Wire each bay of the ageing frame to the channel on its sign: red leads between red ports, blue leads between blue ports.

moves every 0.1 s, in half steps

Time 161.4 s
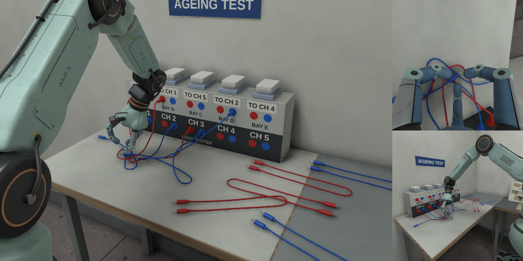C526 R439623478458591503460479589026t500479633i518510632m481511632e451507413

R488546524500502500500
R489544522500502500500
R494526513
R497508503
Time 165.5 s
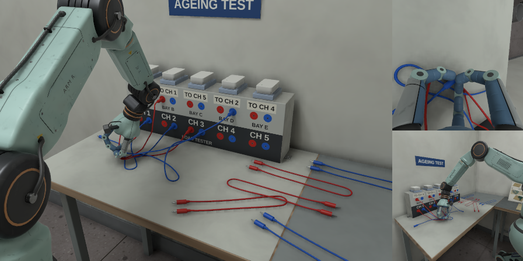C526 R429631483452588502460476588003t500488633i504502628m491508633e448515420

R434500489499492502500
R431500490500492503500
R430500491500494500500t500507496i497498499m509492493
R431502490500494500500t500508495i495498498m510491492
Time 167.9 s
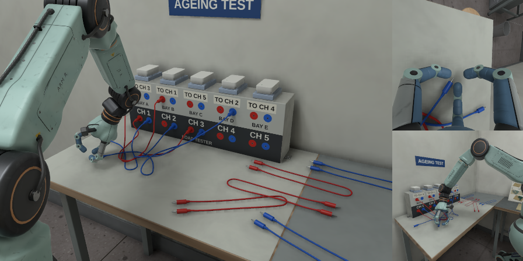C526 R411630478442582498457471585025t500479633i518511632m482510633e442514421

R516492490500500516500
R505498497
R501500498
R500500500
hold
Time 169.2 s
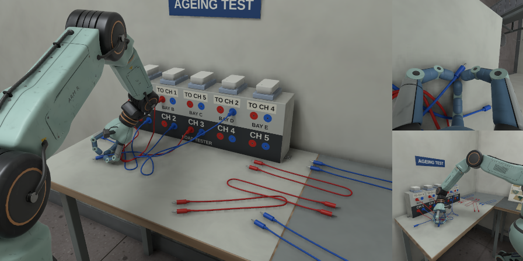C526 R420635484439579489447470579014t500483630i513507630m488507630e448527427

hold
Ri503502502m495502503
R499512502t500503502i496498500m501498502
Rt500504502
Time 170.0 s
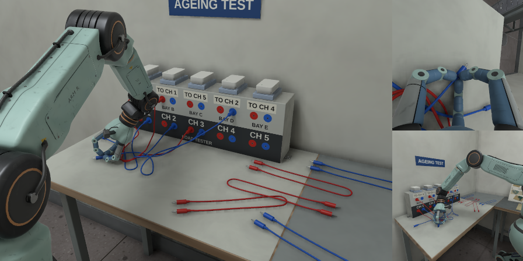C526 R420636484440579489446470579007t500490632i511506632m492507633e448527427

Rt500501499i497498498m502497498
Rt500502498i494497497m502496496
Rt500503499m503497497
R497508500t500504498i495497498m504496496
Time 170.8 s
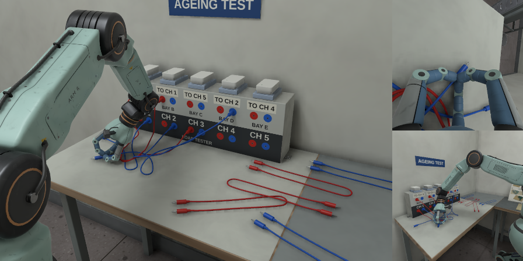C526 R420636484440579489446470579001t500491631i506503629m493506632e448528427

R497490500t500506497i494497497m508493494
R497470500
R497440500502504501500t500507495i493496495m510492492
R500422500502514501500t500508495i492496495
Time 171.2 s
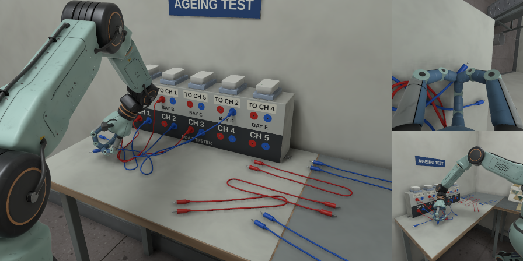C526 R419627485439579491449469580001t500491632i506503630m493506632e447523425

R506420502504542501500
R509428508509568502500
R514434514509580502500m511492490
R516440518507582501500t500509494
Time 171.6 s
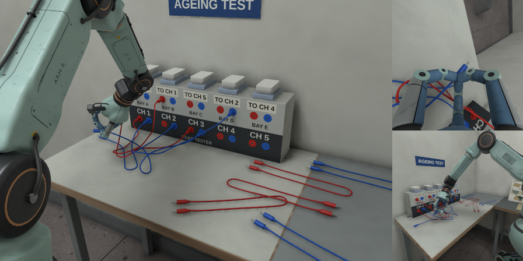C526 R421613487441578522487464593001t500491632i506503630m493506633e447504411

R521446522507584498500t500510493i490495493m512491489
R521448525505584497500t500511492i489494491m514490487
R523450529504584498500t500512491i487493490m515489486
R524452533504584498500
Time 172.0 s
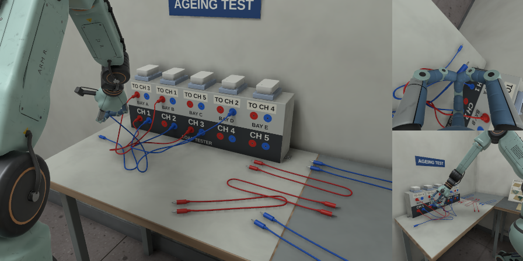C526 R428600495472577558550460577000t500491632i506503630m493506633e442491398

R525458536503582500500
R522464539504576501500
R522468542507576504500
R522474542508574506500
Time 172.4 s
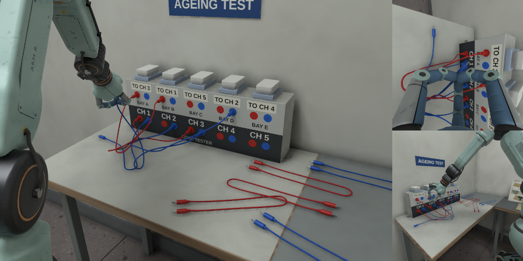C526 R434593503507574566584460536000t500491633i506503630m493506633e436488395

R525478549509576508500
R527488556509578508500
R528504560508566506500
R529522563505542504500
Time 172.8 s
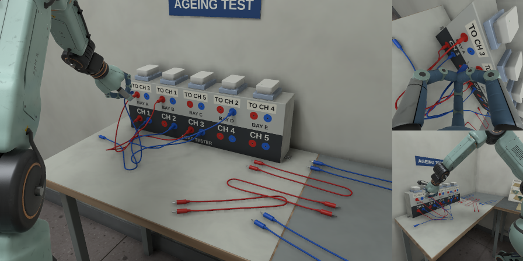C526 R441591512534572560593464490000t500491633i506503630m493506633e431495405

R528530557502520501500
R524526546
R517518532t500511492i488494491m514490487
R507508516t500509494i491495494m511492490
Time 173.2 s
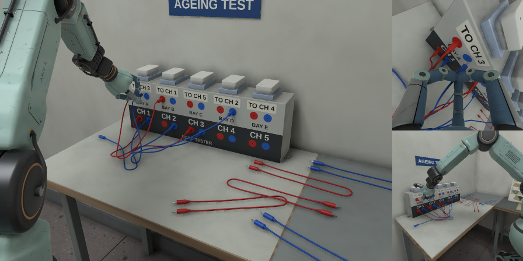C526 R446597522539572557592465482000t500491633i506503630m493506633e430504414

hold
hold
hold
hold
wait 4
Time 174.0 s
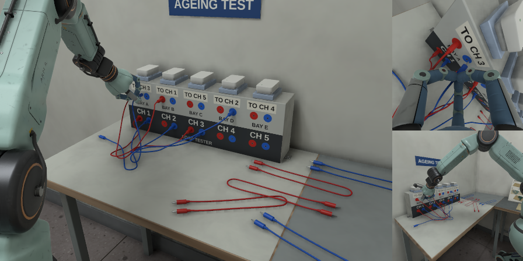C526 R446597522539572557592465482000t500491633i506503630m493506633e430504414

R498504506497500503500
R495510512496500505500
R501512511496500505500
R508510506
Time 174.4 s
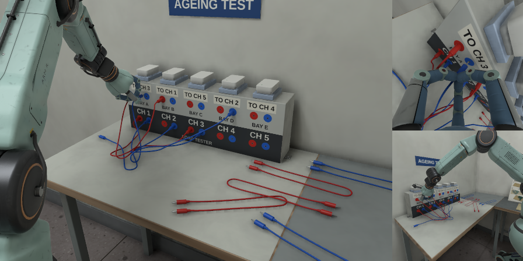C526 R446598524538574556593466482000t500491633i506503630m493506633e431506416

R512510502
R510510503
R509506508
R507502511
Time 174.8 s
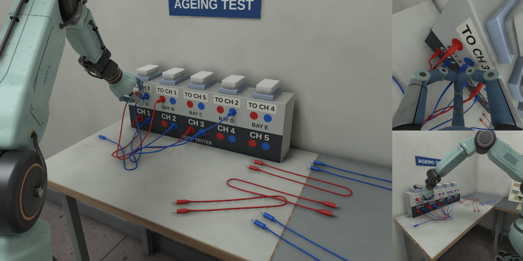C526 R448600525537574556593467483000t500491633i506503630m493506633e432507417

hold
Rt500510492i490494492m513491488
Rt500511492i488494491m515490487
Rt500513490i487493489m516489485
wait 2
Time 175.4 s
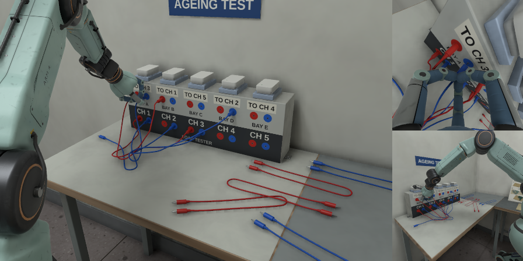C526 R448600525537574556593467482000t500491633i505503630m493506633e432508417

R505500504515500491500t500515488i484491486m519487481
R506500505527498483500t500516488i483490485m520487480
R503500505531496481500t500516487i483490484
R502500507531494481500t500515489i484491486m519487482
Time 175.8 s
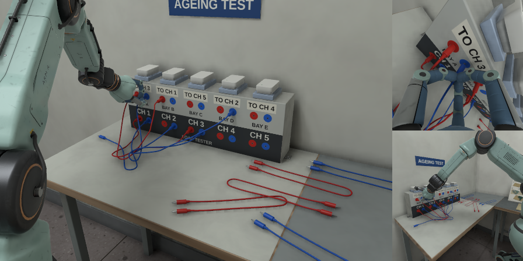C526 R449600526543559568589460478000t500491633i505503631m493506633e431507417

R504500508531494481500t500516487i483490484m520486479
R505498509531496481500
R505498509532496480500
R505500512531496481500
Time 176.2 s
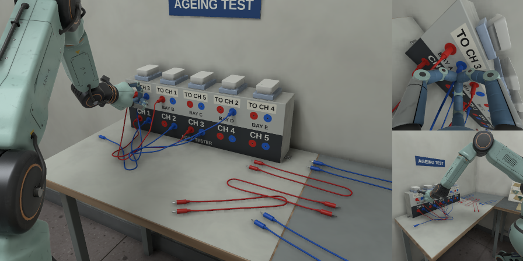C526 R449600527547539580585454473001t500491633i505503631m492506633e430511419

R507498516520496488500
R512496520
R515496523
R515498526
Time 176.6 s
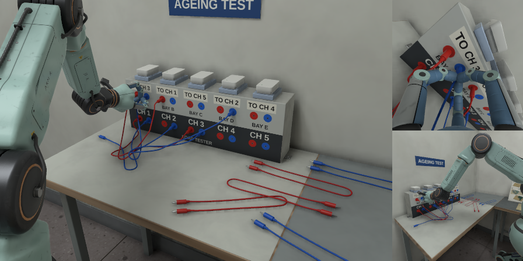C526 R449599528547530583583453471001t500491632i505503630m492506633e430513421

R515496526
R517496530
R517496530
hold
R517498527
hold
R516498524
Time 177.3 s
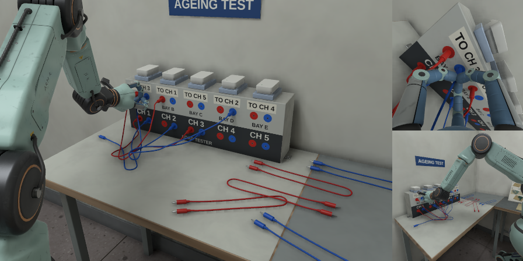C526 R449599528546530583583453471001t500490632i504503629m491506632e430514422

R507498511
R500498497
R499498494
hold
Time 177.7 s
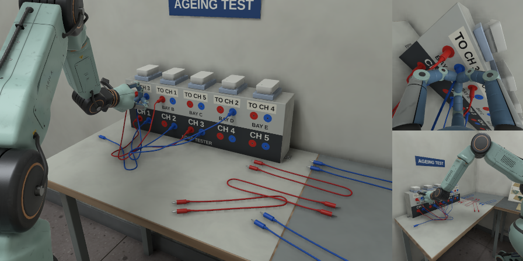C526 R449599528547529583583453470001t500490633i504503630m491506633e430513421

Rt500516488i485491486m520487481
Rt500517487i484490484m522486479
hold
Rt500514490i487492488m518488484
hold
Rt500515488i486492486m520487481
Rt500516488i485491486
R500500500t500510491i491494490m514490486
Rt500499496i502501497m502497494
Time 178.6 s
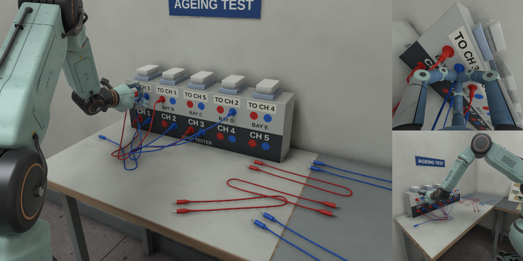C526 R449599528547529583583453470001t500491633i504503631m492506634e429513421

Rt500491500i511506501m494502498
R497498495t500495500i508505502m496501499
R485488474t500489501i512507503m489505501
R474478453498500499500t500490500m493504501
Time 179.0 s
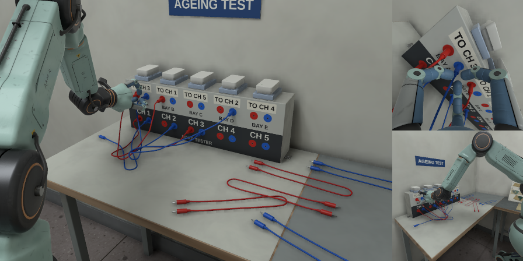C526 R447597524547529583583453470019t500481633i515508632m485509632e429511420

R466470431491494495500
R472468417479484491500t500499500
R492476403460470482500t500502500
R517490395446460474500
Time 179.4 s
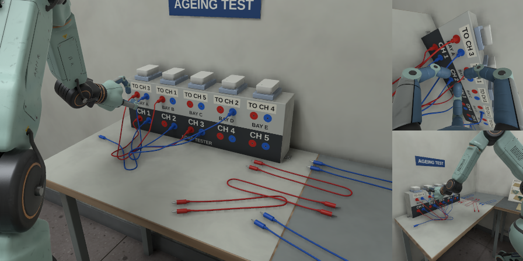C526 R443592508539539583581443489027t500477632i518510632m482511633e430496407

R535500389442456473500
R545508386444454474500t500501500
R552514384445454475500
R555516387451456478500
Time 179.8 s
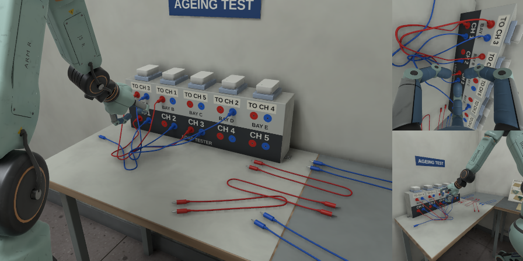C526 R452595480522568570560434545026t500479632i518511632m482511633e439483386

R558518389453456482500
R557520394457458486500
R541518425471470491500
R532516449478482495500
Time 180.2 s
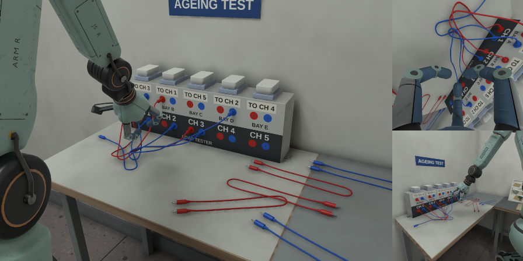C526 R461598461512583555539445574026t500479632i518511632m482511633e442478373

R524514465486488499500
R521510468490488500500
R521510468490486500500
R521510468490486500500
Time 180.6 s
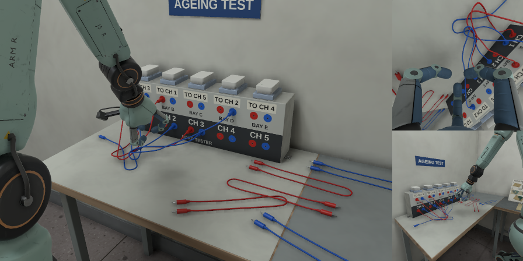C526 R465600454508587548531452582026t500479632i518511632m482511633e443478371

R520510470490488500500
R531516447483480502500
R553526414472464505500
R567534394469454513500
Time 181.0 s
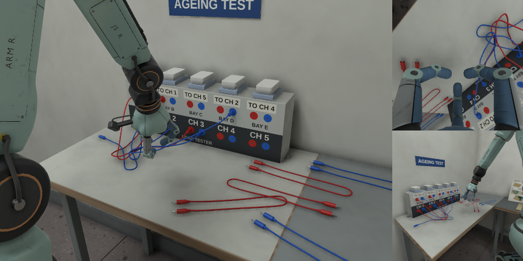C526 R473604439497594535514466593026t500479632i518511632m482511633e445478370

R569540391471452520500
R572546391474448528500
R572552394479444537500
R567556410489442545500
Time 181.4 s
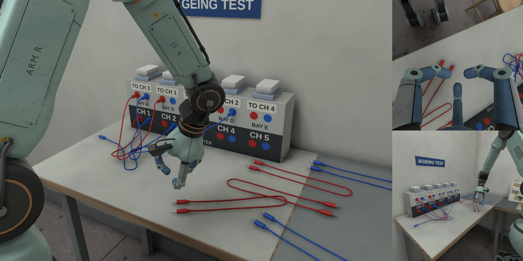C526 R487614415464593512481480596026t500479632i518511632m482511633e462485377

R555560431498440550500
R532560464502452541500
R512558495505466528500
R500538510504480514500
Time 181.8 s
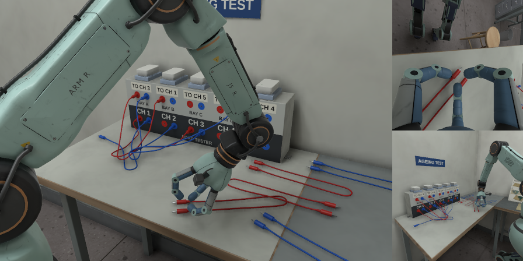C526 R493625408440580500460470587026t500479632i518511632m482511633e485504385

R498516506
hold
hold
hold
hold
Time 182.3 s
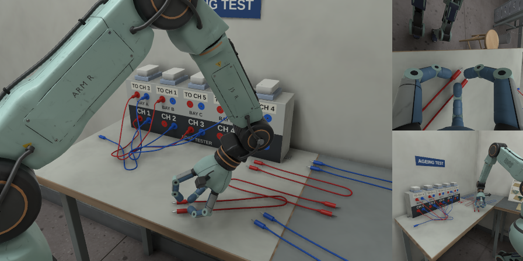C526 R492627409438579498457469585026t500479632i518511632m482511633e486506387

hold
R500512510500506500500m501500500
R498526519500510500500t500503499i495498498m505497498
R498530522498512499500t500502500i498499500m502499500
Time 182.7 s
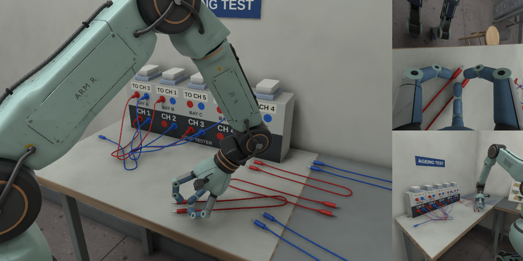C526 R492630411438579500461469586024t500480632i518510632m483510632e487508388

R499528520498512499500t500504498i494497497m505497497
R498528512501508498500t500499501i501500501m500500501
R499526504t500503498i495497497m505497497
R500518500t500499501i502501502m498501502
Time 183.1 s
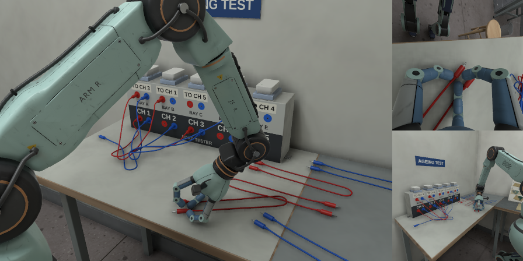C526 R492635414439579503466470589015t500484630i513508630m487509631e489512390

R502516501
R500514503502500501500t500497504m495501503
Rt500502503i497498501m501497502
Rt500503503
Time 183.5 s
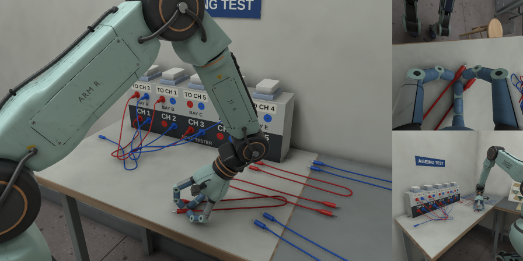C526 R492635413440580503466471589015t500485631i514508633m488509632e489511390

Rt500504502i496497500m502497501
Rt500504501i495497500m503496500
Rt500504501i495497500m503496500
Rt500504501i499500500m503496500
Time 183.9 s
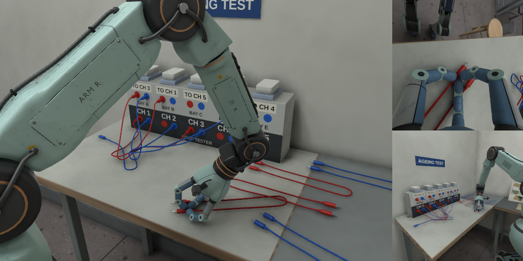C526 R492635414440580503466470589007t500489632i511507633m492507633e489512390

Rt500499500m499498500
Rt500503498i494496496m504495496
Rm504495496
Ri494496497
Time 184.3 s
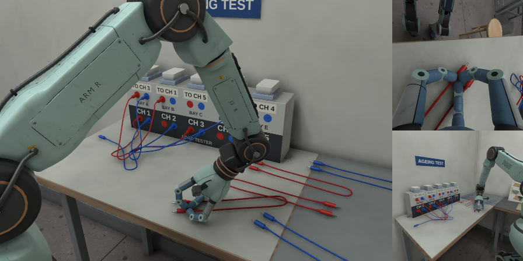C526 R492635414440580504466470589005t500490631i509506631m492507633e489512390

Ri495497498m505495496
hold
Rt500504498i495497499m506494495
hold
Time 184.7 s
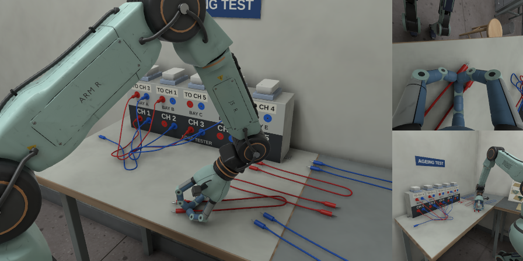C526 R492635413440580503466470589001t500490631i506503629m493507632e489512390

Rt500505497i496498498m507494494
Rt500506497i495498497m507493494
Ri494497496m508493493
R495506503
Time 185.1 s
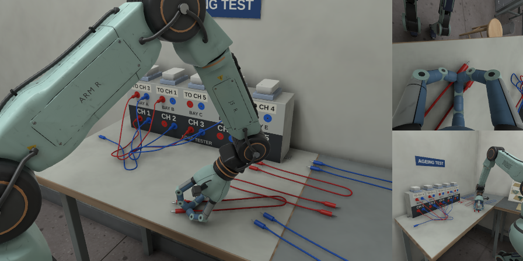C526 R492636413440580503466470589001t500491631i506503629m493507632e489512390

R495490503t500507496i493496496m509492492
R496466502t500508495i492496495m510492491
R500438500i492496494
R499422504500508497500
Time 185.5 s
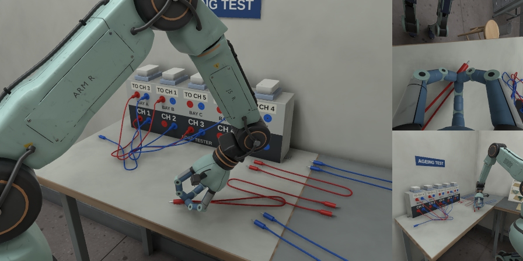C526 R492628414439579504466469589001t500491632i506503630m493506632e486507388

R495422522498536483500m511491491
R490430544497560472500m510492491
R485440568501572470500
R483450590505576473500
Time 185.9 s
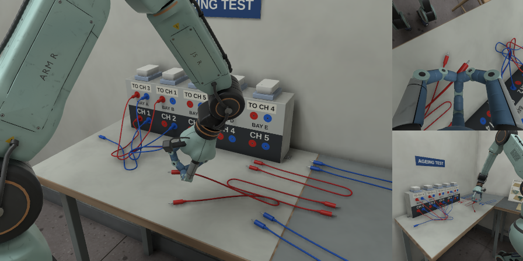C526 R490612427464589526504473596000t500491632i506503630m493506633e469490380

R483460602507574479500t500509494i491495493m511491489
R479466613510574485500t500510493i489495492m513490488
R478474614513574490500t500511492i488494490m514489486
R477478619517574496500t500512492m515489486
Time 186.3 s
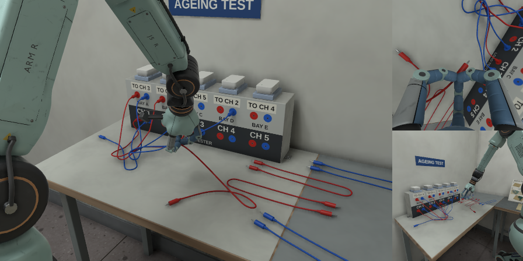C526 R487605451494589545551464578000t500491632i506503630m493506633e456483378

R477484619517570501500
R475490625519572505500
R473494623522572508500
R470500618524570509500
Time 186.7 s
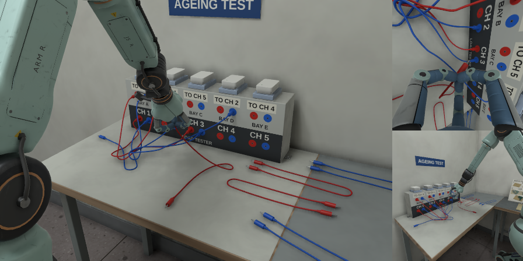C526 R482603477518582555584458535000t500492632i506503630m494507633e451486387

R470504602525562510500
R470506592525554510500
R466512588525546508500
R453536585519538508500
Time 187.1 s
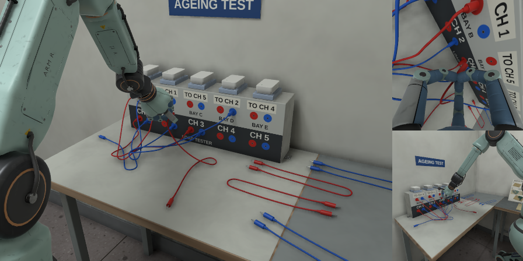C526 R476606497535574558592463492000t500492632i506503630m494507633e446494401

R441556581513528506500
R443562569507516504500
R448556556
R460544542
